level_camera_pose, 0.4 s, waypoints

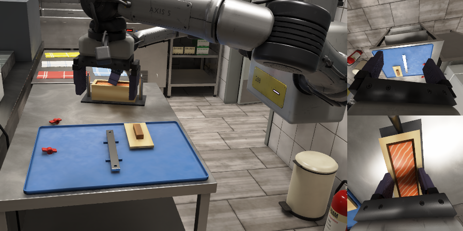R -228 468 1488, -32 95 0, -1 0 100, 59. L -118 236 681, -1 100 2, -100 -1 8, 94. Base. Camera 1415, 2 39 92, 100 -6 0
R443617622468595500499500600059 L470559420499600502400499508094 B500500500

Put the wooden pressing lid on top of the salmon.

R444606621468595499497500600059
